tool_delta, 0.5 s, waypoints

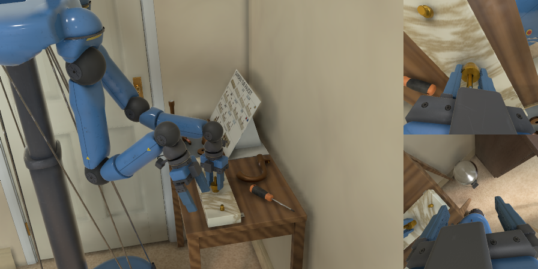R -54 790 1085, 35 93 -14, -38 0 -93, 94. L -1 939 1373, 0 100 -1, -82 0 57, 36. Base. Camera 1009, -3 47 88, 100 6 0

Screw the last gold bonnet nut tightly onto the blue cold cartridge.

R500499500 L499499500499500632492 B500500500
